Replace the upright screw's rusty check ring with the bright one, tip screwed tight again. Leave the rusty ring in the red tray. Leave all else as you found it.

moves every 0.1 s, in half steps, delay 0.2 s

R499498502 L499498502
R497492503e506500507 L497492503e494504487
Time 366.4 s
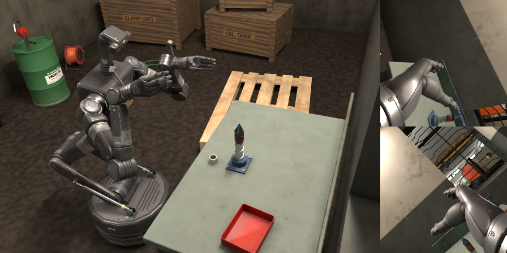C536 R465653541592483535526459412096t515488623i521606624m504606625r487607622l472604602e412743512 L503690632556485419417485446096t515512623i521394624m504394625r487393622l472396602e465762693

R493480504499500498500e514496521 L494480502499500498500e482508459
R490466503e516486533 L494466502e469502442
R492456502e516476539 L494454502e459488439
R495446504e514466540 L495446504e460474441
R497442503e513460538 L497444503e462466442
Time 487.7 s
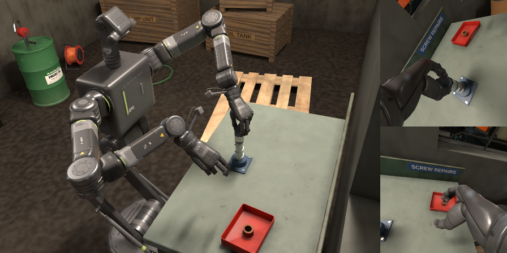C536 R509708469530591528569500427060t515509625i523584625m507584625r490540566l479540559e413673429 L535722534500600501459499591027t516474624i524433625m508433625r490458556l478458551e517641628

L503496503499558503500e517588526
L503496503501564502500e518596511
L503496503500576500500e517600493
L504496505500584500500
L504496505501594502500
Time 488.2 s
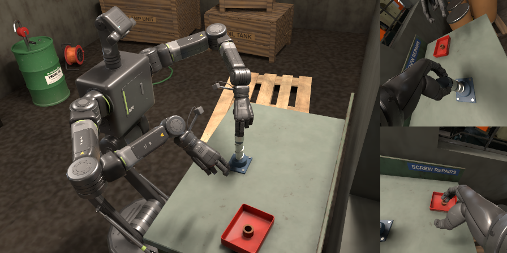C536 R510708470530591528569500427060t515509625i523584625m507584625r490540566l479540559e413673429 L535722535501600501516499599027t517474624i524433625m508433625r490458556l478458551e521662632

L503498503501600502500
L501498504501604502500t500460481i497523492r500499499
L501496504501600502500
L499496504501588502500t495461482i497525491m499519491e505498408
L500496506501566502500
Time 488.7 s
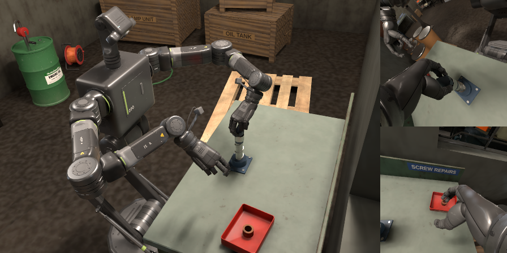C536 R510708469530591528569500427060t515509625i523584625m507584625r490540566l479540559e413673429 L536722534501600500587500550025t525472624i523430626m506435625r490457556l478458551e525671612

L500496508503538501500t487463482i498526491m500517492
hold
Lt482464482
hold
Lt487475490i498517495m501510495
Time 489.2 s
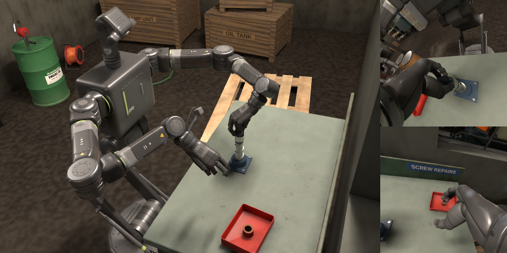C536 R509708469530591528569500427060t515509625i523584625m507584625r490540566l479540559e414673429 L536722534500600499597500522022t530470623i524430626m504437625r490457556l478458551e525671604

L500494508503494501500t496494499i499504499m501503499
L500494508503488501500t500501500i500499500m500499500e499492511
L498494507502488499500t500502500i500499500m500499500
L498494507502490499500t501502500i500499500m500499500
L498492507503492501500t501502500i500499500m500499500
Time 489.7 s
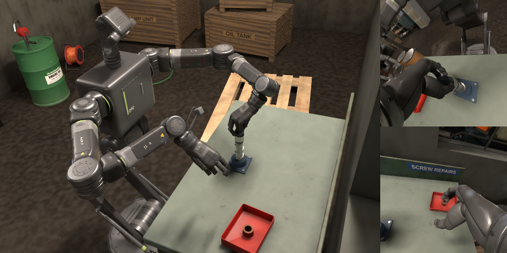C536 R510708470530591528569500427060t515509625i523584625m507584625r490540566l479540559e414673429 L536721534500600499596500529027t530472623i524427626m503434625r490457556l478458551e525670606

L499488504501494502500t497508500i500495499m501494499r500501502l500501501
L499476503501492502500t491513501i500490500m501487499r500503503l500500503
L499460503500488500500t489517501i499486500m502480499r500502506l500501504
L499438503500482500500t491517501i499484500m503482500r500501504
L499422504500476500500t494513500m502489500l501502505e497462524
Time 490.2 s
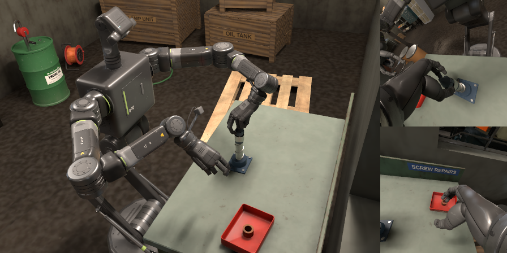C536 R510708470530591528569500427060t515509625i523584625m507584625r490540566l479540559e413673429 L536717535500600500593500536052t522485624i524416626m504419625r490460559l478459554e525668608

L501418510497470499500t496508500i500496500r500500502l501502503e496460535
Re500494500 L507426521497468497500i500501500r500500502l501501503e492464549
L514450539493468492500i500502500r500500502
L522472556490466488500t499500500r500500502
L525488566488466487500r500500502l500500501
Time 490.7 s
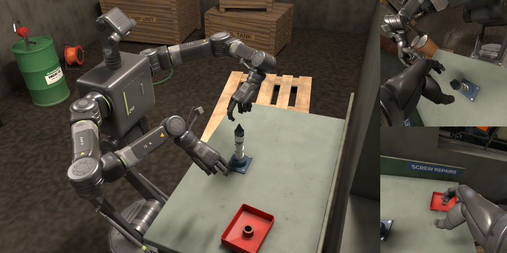C536 R510708470530591528569500427060t515509625i523584625m507584625r490540566l479540559e413673429 L538698539504600498581498559076t516499625i523408626m506408625r490460563l479461559e524659619

L527488565487466485500r500500502
L526490563489466485500
L525490561489466485500e465498582
L524490562489468485500
L524488562489468485500
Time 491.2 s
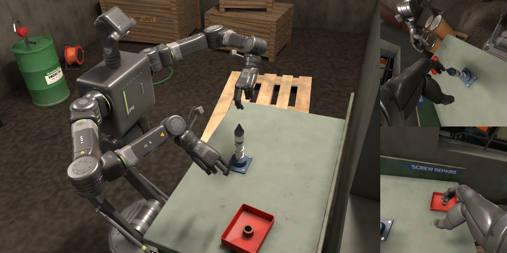C536 R510708470530591528569500427060t515509625i523584625m507584625r490540566l479540559e413673429 L546696555519598491558497582075t515499625i523408626m506408625r490460566l479461560e516660643

L524490562487468485500
L525490559488468487500
L521490554490470488500
L516490543493476490500
L511494530495482491500
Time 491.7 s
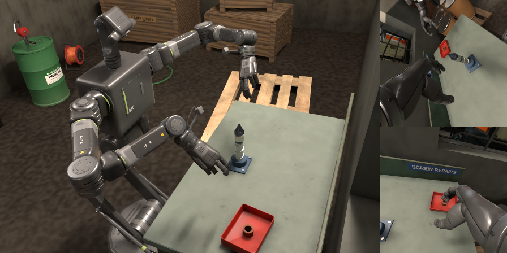C536 R510708470530591528569500427060t515509625i523584625m507584625r490540566l479540559e413673429 L553694571534593488531501595075t515499625i523408626m506408625r490460566l479461560e505663661

L508496518496488495500
hold
L499498503
hold
hold
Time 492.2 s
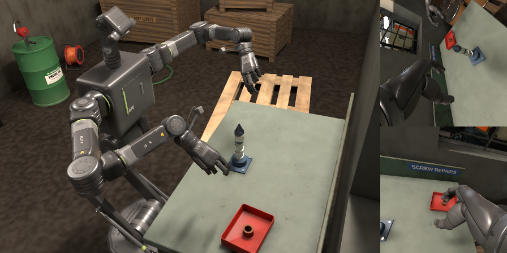C536 R510708470530591528569500427060t515509625i523584625m507584625r490540566l479540559e413673429 L555693576539592489523502597075t515499625i523408626m506408625r490460566l479461560e501664665

hold
hold
L497496497
hold
hold
L497498499
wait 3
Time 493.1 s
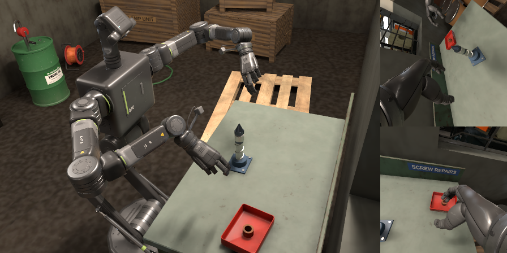C536 R510708470530591528569500427060t515509625i523584625m507584625r490540566l479540559e413673429 L555693575539592489523502597075t515499625i523408626m506408625r490460566l479461560e502664665

hold
hold
hold
hold
hold
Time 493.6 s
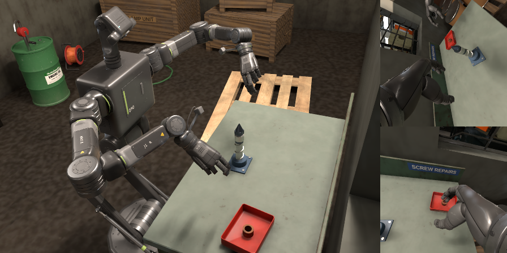C536 R510708470530591528569500427060t515509625i523584625m507584625r490540566l479540559e413673429 L555693575539592489523502597075t515499625i523408626m506408625r490460566l479461560e502664665

done
